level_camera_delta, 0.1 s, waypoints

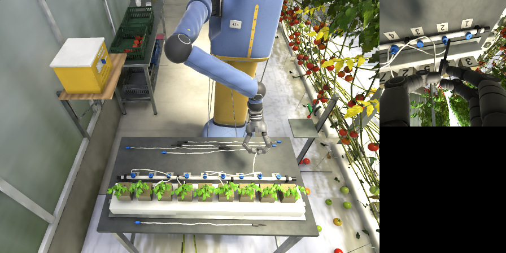R 321 1061 693, 7 74 -67, 97 -21 -14, 4, tips 0 -16 159, 15 16 160, -15 5 160. Base. Camera 2056, -3 77 64, 100 4 0

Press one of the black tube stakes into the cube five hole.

R464468421468480520496t500505497i500496499m500498499 B500501500
